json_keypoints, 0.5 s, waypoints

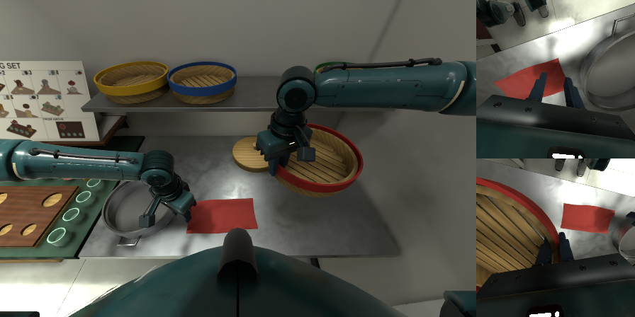R 404 -99 269, 0 0 -100, -42 91 0, 15. L 353 166 123, 0 -1 -100, 50 87 0, 34. Base. Head 0 46. Camera 110 0 611, 70 0 -72, 0 -100 0
{"right": {"points": [403.6, -99.0, 389.4, 411.1, -114.6, 269.4, 396.6, -83.2, 269.4]}, "left": {"points": [352.9, 167.0, 243.5, 367.1, 190.0, 123.4, 339.9, 142.8, 123.6]}, "base": [0.0, 0.0, 0.000], "head": [-0.001, 0.800]}

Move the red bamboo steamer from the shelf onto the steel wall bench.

{"right": {"points": [402.7, -92.7, 220.1, 404.2, -103.1, 100.1, 402.7, -83.2, 100.0]}, "left": {"points": [352.9, 167.0, 243.6, 367.0, 190.0, 123.6, 339.8, 142.7, 123.7]}, "base": [0.2, 0.2, 0.000], "head": [0.002, 0.798]}
